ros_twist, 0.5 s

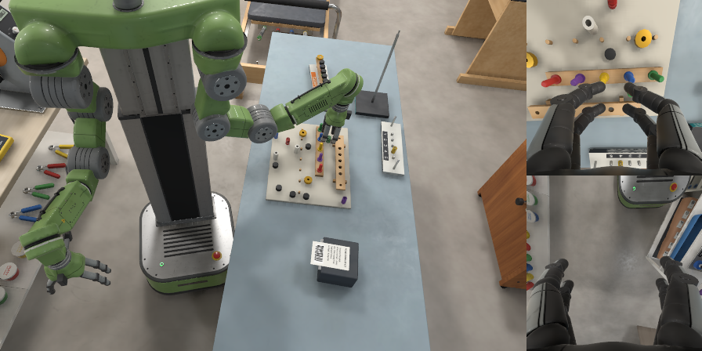R 422 -263 62, 0 0 -100, 0 100 0, 126, tips 18 -74 147, 18 74 147, -18 74 147, -18 -74 147. L 15 587 88, -3 -5 -100, -94 34 1, 26, tips 18 21 147, 18 -21 147, -18 -21 147, -18 21 146. Base. Camera 885 129 1143, -56 14 -82, 18 98 5

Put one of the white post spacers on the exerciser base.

right_twist: {linear: {x: 0.000, y: -0.001, z: 0.000}, angular: {x: 0.00, y: 0.00, z: 0.00}}
right_gripper: {position: 0.126}
right_thumb: {thumb_x: 0.000, thumb_y: 0.000, thumb_z: 0.000}
right_index: {index_x: 0.000, index_y: 0.000, index_z: 0.000}
right_middle: {middle_x: 0.000, middle_y: 0.000, middle_z: 0.000}
right_ring: {ring_x: 0.000, ring_y: 0.000, ring_z: 0.000}
left_twist: {linear: {x: -0.005, y: -0.168, z: -0.007}, angular: {x: 0.13, y: -0.01, z: 1.00}}
left_gripper: {position: 0.026}
left_thumb: {thumb_x: 0.000, thumb_y: 0.000, thumb_z: 0.000}
left_index: {index_x: 0.000, index_y: 0.000, index_z: 0.000}
left_middle: {middle_x: 0.000, middle_y: 0.000, middle_z: 0.000}
left_ring: {ring_x: 0.000, ring_y: 0.000, ring_z: 0.000}
cmd_vel: {linear: {x: 0.000, y: 0.000}, angular: {z: 0.000}}
